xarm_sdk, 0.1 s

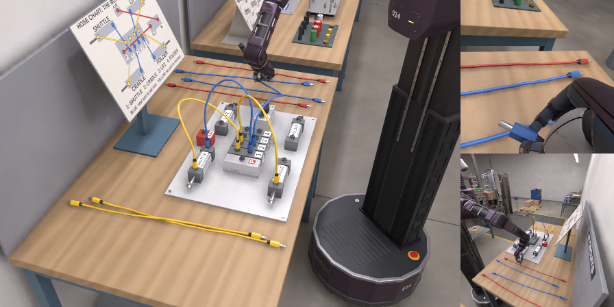R 383 -393 939, 13 -39 -91, -99 -8 -11, 3, tips 13 29 104, 13 51 105, 5 38 53, -9 36 47, -18 36 42. Base. Camera 1180 922 1839, -35 -69 -64, -89 46 -1
arm.set_servo_cartesian([383.4, -393.4, 939.4, -173.2, -23.3, -88.2])
arm.set_gripper_position(29)
arm.move_thumb(12.9, 28.8, 103.9)
arm.move_index(13.4, 50.7, 104.5)
arm.move_middle(5.4, 37.6, 52.6)
arm.move_ring(-8.5, 36.5, 46.9)
arm.move_little(-18.5, 35.6, 42.2)
base.move(0.0, 0.0, 0.0)

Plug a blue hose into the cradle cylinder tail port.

arm.set_servo_cartesian([386.3, -376.4, 976.0, -162.3, -21.2, -97.9])
arm.set_gripper_position(0)
arm.move_thumb(15.9, 42.8, 98.9)
arm.move_index(15.4, 38.7, 100.5)
arm.move_middle(5.4, 37.7, 52.8)
arm.move_ring(-9.0, 35.9, 46.5)
arm.move_little(-18.1, 35.6, 42.1)
base.move(0.0, 0.1, 0.0)
